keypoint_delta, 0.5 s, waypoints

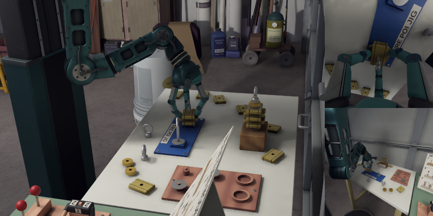R 51 592 1267, 3 100 -5, -88 5 47, 46, tips 0 -30 153, 29 17 152, -27 15 152. Base. Camera 647, -2 42 91, 100 5 0

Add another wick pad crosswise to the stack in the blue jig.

R500500500510500495491501505t500493500i505504500m495503500 B500500500
